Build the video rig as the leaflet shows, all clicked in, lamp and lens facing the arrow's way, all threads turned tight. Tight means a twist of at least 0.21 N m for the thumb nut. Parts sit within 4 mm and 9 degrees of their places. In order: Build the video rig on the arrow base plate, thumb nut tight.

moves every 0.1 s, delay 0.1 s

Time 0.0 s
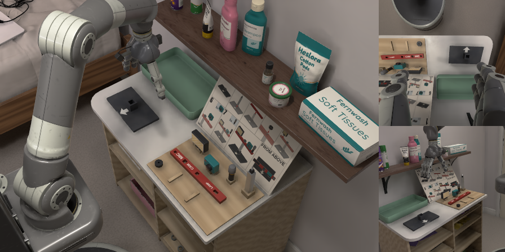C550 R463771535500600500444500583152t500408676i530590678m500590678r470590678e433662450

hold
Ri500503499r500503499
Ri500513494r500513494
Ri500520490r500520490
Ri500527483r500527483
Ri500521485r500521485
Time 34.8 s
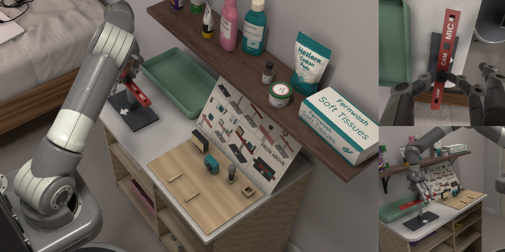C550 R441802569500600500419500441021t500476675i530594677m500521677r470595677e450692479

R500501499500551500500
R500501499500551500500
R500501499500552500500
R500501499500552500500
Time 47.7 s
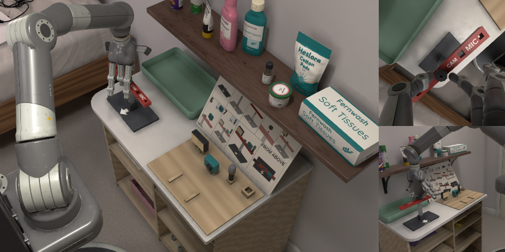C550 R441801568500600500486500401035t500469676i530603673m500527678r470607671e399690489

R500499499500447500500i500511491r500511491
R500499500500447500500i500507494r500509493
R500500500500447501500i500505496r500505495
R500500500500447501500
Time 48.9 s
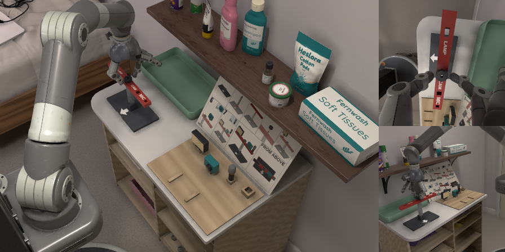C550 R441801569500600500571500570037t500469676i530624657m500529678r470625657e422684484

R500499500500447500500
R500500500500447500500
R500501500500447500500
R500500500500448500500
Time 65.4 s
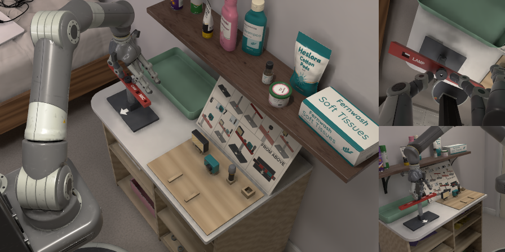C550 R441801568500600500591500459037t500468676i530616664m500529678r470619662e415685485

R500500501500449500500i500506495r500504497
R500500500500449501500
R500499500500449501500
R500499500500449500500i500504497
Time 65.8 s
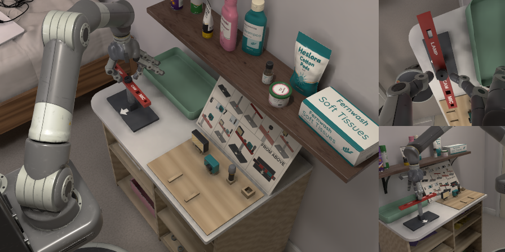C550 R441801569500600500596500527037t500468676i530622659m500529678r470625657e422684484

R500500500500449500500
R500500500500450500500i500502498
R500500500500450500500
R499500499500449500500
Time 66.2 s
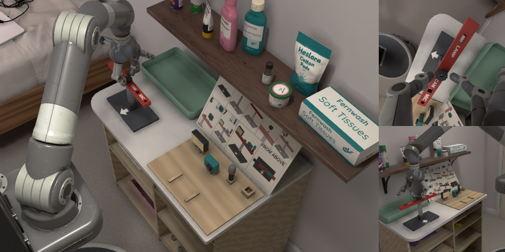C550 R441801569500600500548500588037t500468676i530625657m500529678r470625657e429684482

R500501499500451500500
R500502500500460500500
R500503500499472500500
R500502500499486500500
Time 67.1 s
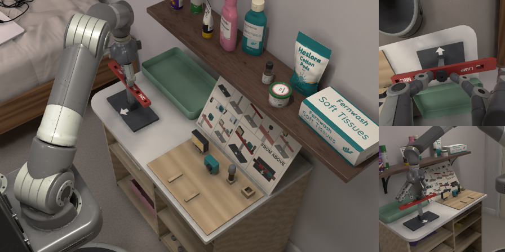C550 R441802569500600500465500594037t500468676i530624657m500529678r470625657e435686482

R500499500500501500500t500504500m500495500
Rt500504500m500495500
R500500500500501500500t500504500m500495500
Rt500504500m500495500
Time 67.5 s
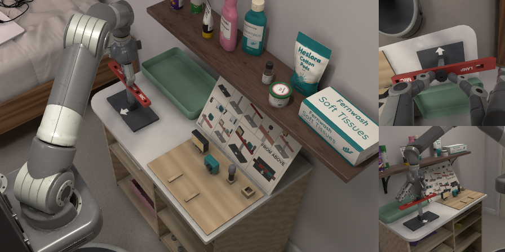C550 R441802569500600500466500594028t500473676i530624657m500524678r470625657e435686482

Rt500510497i500497502m500484494r500498501
R500500500500502500500t500521491i500493506m500468484r500495504
R500500500500507500500t500530486i500492506m500456474r500493506
R500500500500512500500i500492506m500457476r500492506
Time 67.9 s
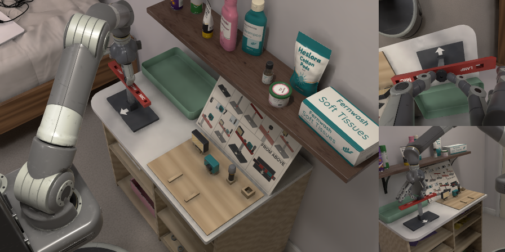C550 R441802569500600500468500595023t500475675i530621660m500521678r470622659e435686482

R500499500500519500500t500529487i500492506m500456476r500492506
R500499500500525500500i500492505r500492506
R500499500500527500500i500492505r500492505
R500499500500527500500i500492505r500492505
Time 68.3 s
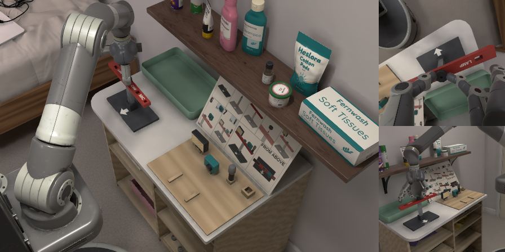C550 R441802569500600500495500600022t500476675i530611667m500521677r470613666e433686482

R501499500500527500500i500492505r500492505
R500499500500528500500i500492505r500492505
R500499500500528500500i500491504r500492504
R500499499500526500500
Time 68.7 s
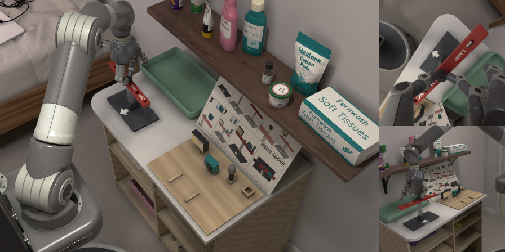C550 R441802569500600500537500593022t500476675i530601673m500521677r470603673e430685483

R500499499500521500500
R500499500500516500500i500499501r500497501
R500499500500509500500
Re503500499
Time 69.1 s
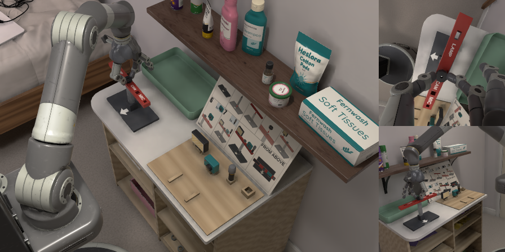C550 R441802569500600500562500578022t500476675i530595676m500521677r470597675e427685483

hold
hold
hold
hold
hold
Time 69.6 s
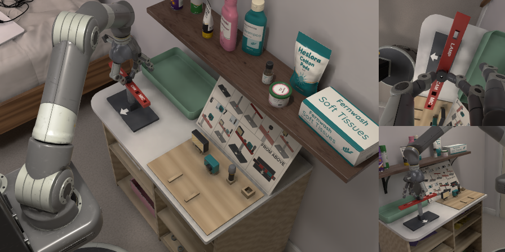C550 R441802569500600500565500576022t500475675i530595676m500521677r470595676e428685483

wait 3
R500499499500502500500t500515494m500476490
Rt500499500m500499500
Rt500498500m500501500
Rt500498500m500502500
Rt500497500m500502500
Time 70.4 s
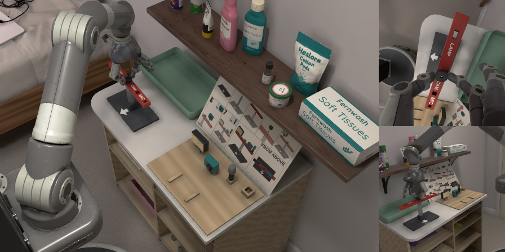C550 R441802569500600500566500575027t500473675i530595676m500524678r470595676e428685483

R501498500t500492500i500509496m500508499r500509496
R502487499t500484500i500517491m500519499r500517491
R505476496t500477501i500521487m500524500r500517490
R514473489t500473500i500518487m500526500r500516489
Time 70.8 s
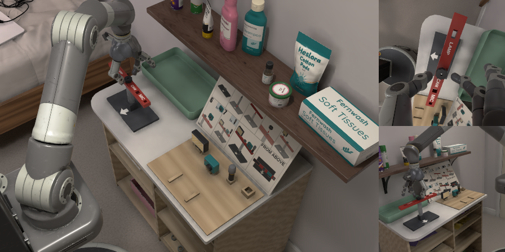C550 R442798569500600500567500575050t500463676i530607671m500536678r470607670e428684482

R524479481500499500500t500474500m500523500r500514490
R536493473500494500500t500483500i500508493r500510492
R544505467499486500500m500508500r500506495
R547514464499476500500
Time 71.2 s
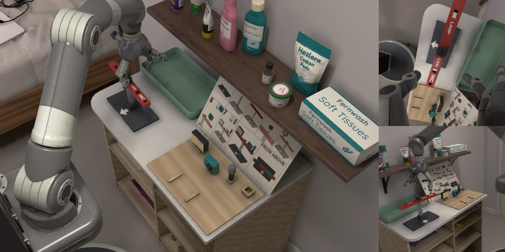C550 R452791561500600501564499577100t500437676i530621660m500561678r470622660e431677474

R546518464500468500500i500502499
R546519464500465500500
R547519464499464500500
R547520464499464500500
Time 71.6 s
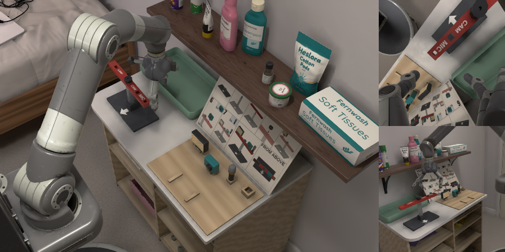C550 R472798545500600501523499597106t500435676i530625657m500564678r470624657e443676466

R546520464500464500500
R546519465500464500500
R545519465500466500500
R541520468500473500500
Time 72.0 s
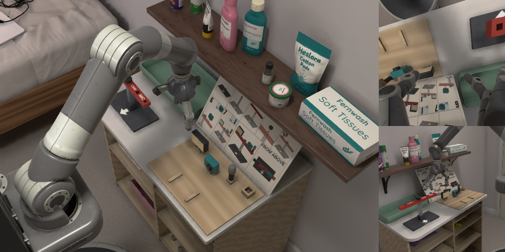C550 R493807528500600500467500594106t500434676i530625657m500564678r470624657e458678458

R535519474500482499500
R523519483500491499500
R511517492500497500500
R504510497
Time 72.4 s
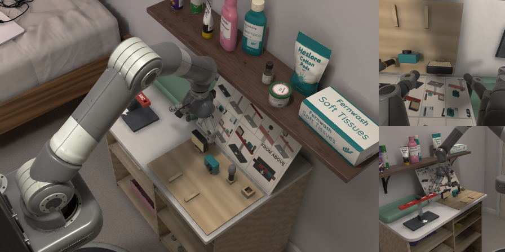C550 R508817516500600500440500580106t500434676i530625657m500564678r470624657e468683452

R501503499
R499500499500500499500
hold
R500501500t500505500m500496500
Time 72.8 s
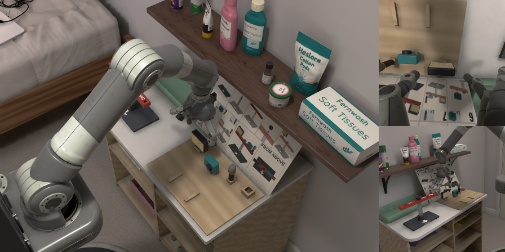C550 R509819516500600500440500580106t500434676i530625657m500564678r470624657e469685453

R501506500m500495500
R500513500m500495500
R500519500m500495500
R500520500t500502500m500495500
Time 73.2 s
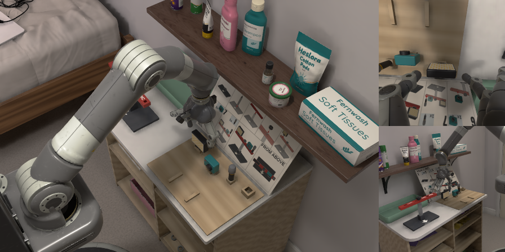C550 R509822516500600500440500580098t500438676i530625657m500559678r470624657e470686454

R500518500m500495500
R500513500t500503500m500495500
R500507500t500504500m500495500
Rm500495500
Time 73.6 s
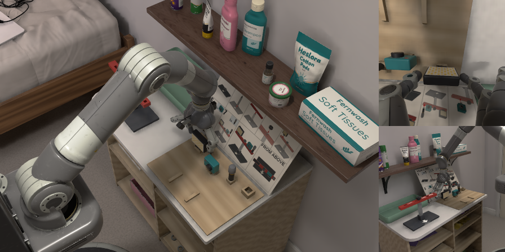C550 R509830516500600500440500580089t500440676i530625657m500553678r470624657e473691456

Rt500503500m500495500
Rt500503500m500495500
Rt500503500m500495500
Rt500504500m500495500
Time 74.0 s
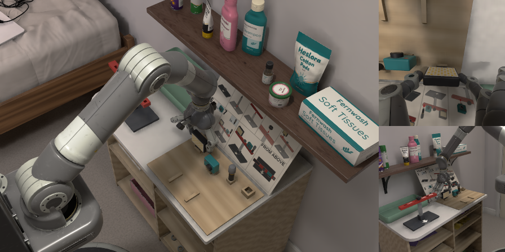C550 R509830516500600500440500580080t500444676i530625657m500547678r470624657e473691456

Rt500504500m500499500
Rt500504500m500501500
Rt500505500
Rt500506499i500498501m500488498r500499501
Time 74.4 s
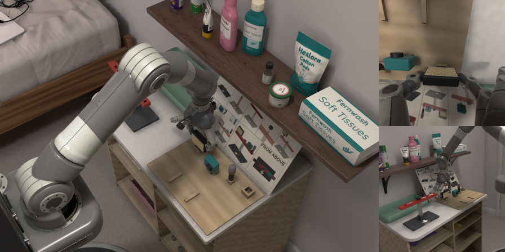C550 R509830516500600500440500580076t500447676i530625657m500547678r470624657e473691456

Rt500518498i500495504m500468493r500495505
Rt500529494i500493506m500452485r500493506
Rt500532493i500492506m500451483r500492507
Rt500534492i500492506m500450482r500491507
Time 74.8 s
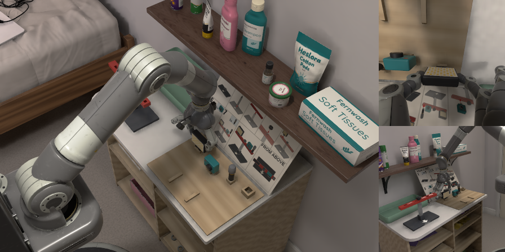C550 R509830516500600500440500580071t500449676i530619662m500544678r470618663e473691456

Ri500492506r500493505
R500492500i500492505r500494504
R499481500i500492505
R496468502i500492505r500496502
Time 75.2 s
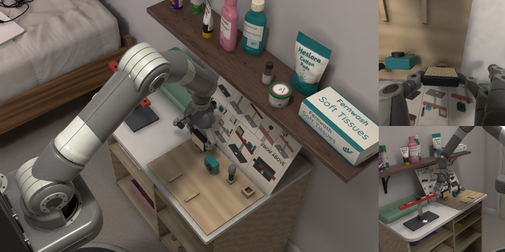C550 R509828516500600500440500580071t500450676i530608669m500544678r470609669e472690456

R493458506i500492505r500495503
R485453513i500492504r500494503
R475454522r500494503
R467461530499501500500i500496502
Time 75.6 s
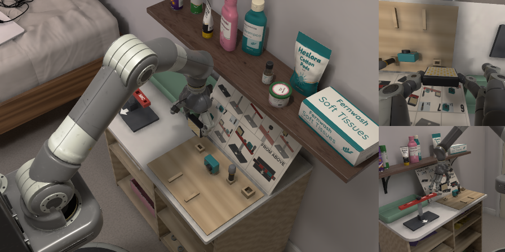C550 R504809520500600501440500580071t500450676i530599675m500544678r470603673e466681452

R463469534i500497501r500495502
R459476537500501501500
R458480538500501501500r500495502
R457484538500501500500
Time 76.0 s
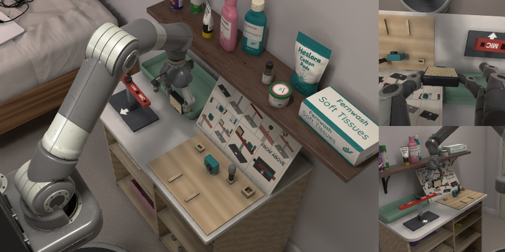C550 R487796536500600500441500581071t500450676i530595676m500544678r470597675e456676456

R456486539500501500500
R456487539
R457486539500501500500
R456486539
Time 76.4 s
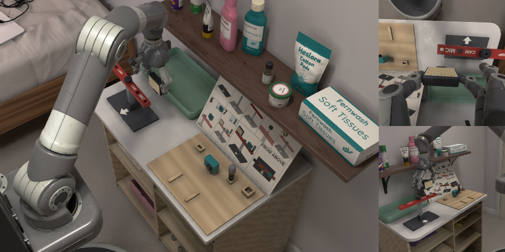C550 R470790551500600500442500581071t500450676i530595676m500544678r470595676e448677466

R456486538
R456486539501501500500
R456486539
R457489539500501500500
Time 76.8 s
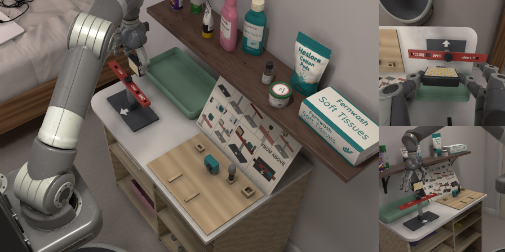C550 R448783571500600500444500583071t500450676i530595676m500544678r470595676e439682476

R457493538
R463503533
R472514525
R484521515
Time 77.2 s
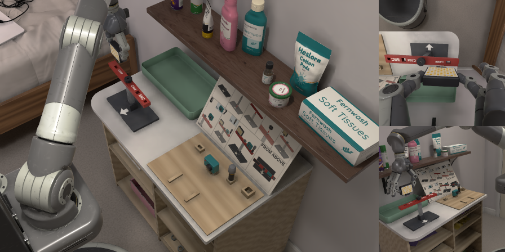C550 R430783587501600499444501583071t500450676i530595676m500544678r470595676e430693489

R493522507
R498515501
hold
R500500499
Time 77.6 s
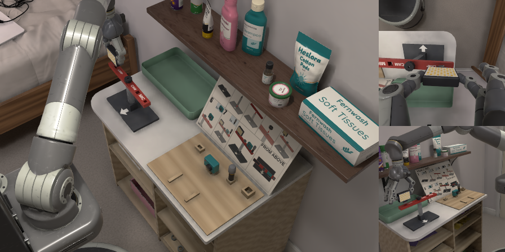C550 R427790590501600499444501583071t500450676i530595676m500544678r470595676e427699494

hold
hold
hold
R501501500501500501500
R501503501
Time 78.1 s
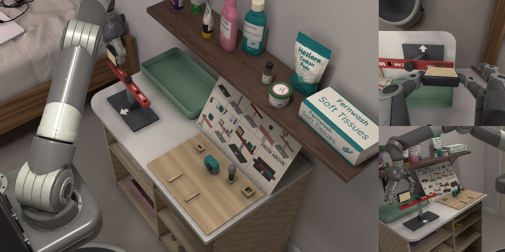C550 R427791590500600500444500583071t500450676i530595676m500544678r470595676e428699494

R501503501
R500503500
R500504499
R501505499
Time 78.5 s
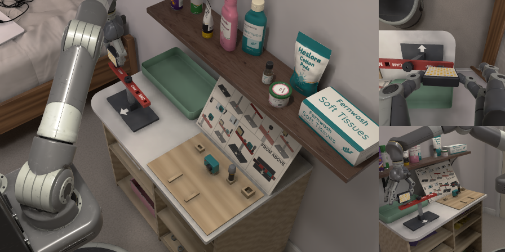C550 R427792590500600500444499583071t500450676i530595676m500544678r470595676e428700494

R500506500
R500507500
R500507500
R500506500
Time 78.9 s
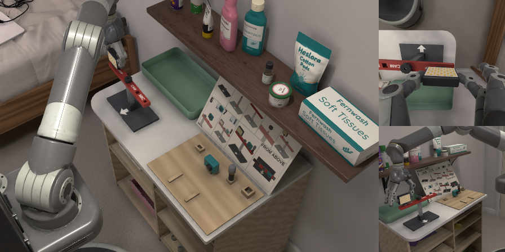C550 R427794590500600500444499583071t500450676i530595676m500544678r470595676e429700494

R500504500
hold
hold
R499501499500499500500
R498500498500498500500
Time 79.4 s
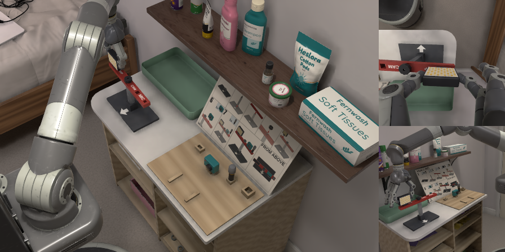C550 R427796590500600500444500583071t500450676i530595676m500544678r470595676e429701495

R498504498500498500500
R499507499
R500510499
R500512499
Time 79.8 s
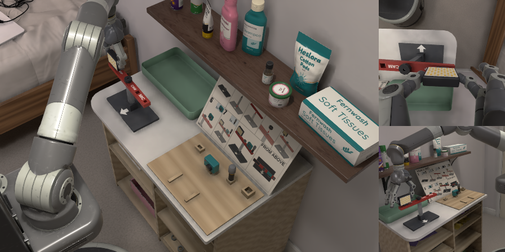C550 R427796590500600501442500582071t500450676i530595676m500544677r470595676e429701494

R499513499
hold
hold
R500511499
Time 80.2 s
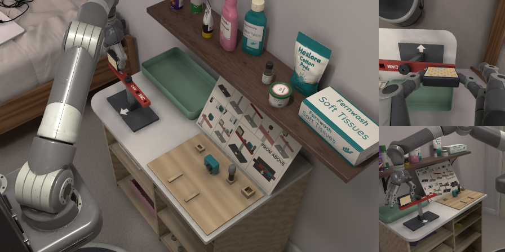C550 R427797590500600501442500582071t500450676i530595676m500544677r470595676e428701494

R500506499
R500502499
R500499499
R499496499
hold
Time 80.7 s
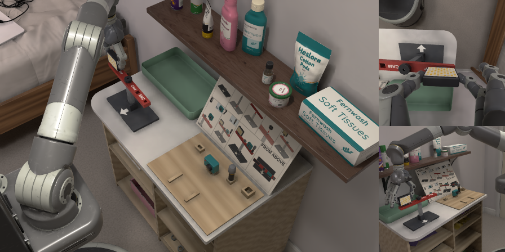C550 R427796590500600500442500582071t500450676i530595676m500544678r470595676e429701494

hold
Rt500517497m500473494
Rt500500499m500499500
Rt500499500m500501500
Rt500499500m500501500
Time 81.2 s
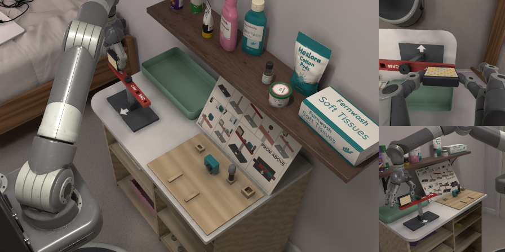C550 R427796590500600500442500582073t500449676i530595676m500545678r470595676e429700494

hold
R500497500t500486500i500530481m500498500r500530481
R501489500t500492501i500527483m500491499r500527483
R501479499t500500501i500513492m500482498r500513492
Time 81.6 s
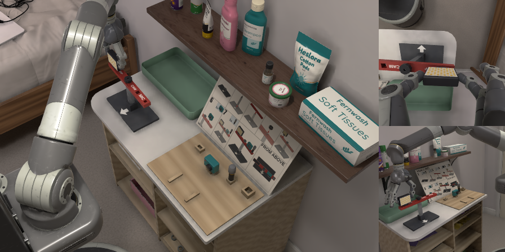C550 R427795590500600500442500582078t500445676i530603672m500546678r470603673e428700494

R503470496t500513500i500494504m500473494r500496503
R508466492t500514500m500473494r500492506
R519471482t500500499i500509493m500519501r500508493
R526482473500500500500m500531504
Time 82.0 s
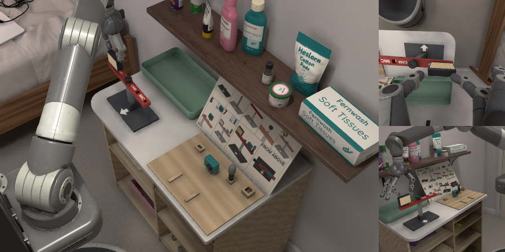C550 R428783588500600501442500582053t500448677i530613666m500524674r470614666e428695491

R534495465m500527503
R538505459500500499500
R540512458
R539514459500499499500e520483472
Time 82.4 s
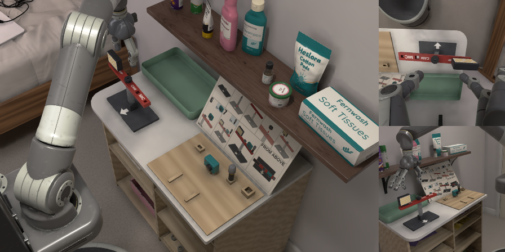C550 R442780573501600501442499582086t500444676i530624657m500554678r470624657e435682478

R539516459
R539516459500500499500
R539515459501500499500
R539515459500500499500
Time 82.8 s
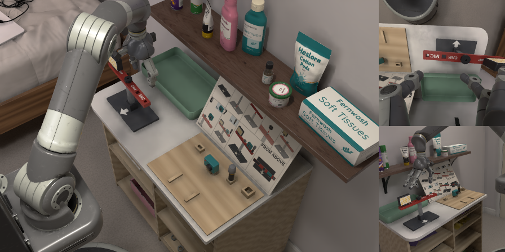C550 R460787555502600502441500581087t500444676i530625657m500554678r470624657e443675466

R539516458500500499500
R539516459500500499500
R539515459500499499500
R539515459500499499500
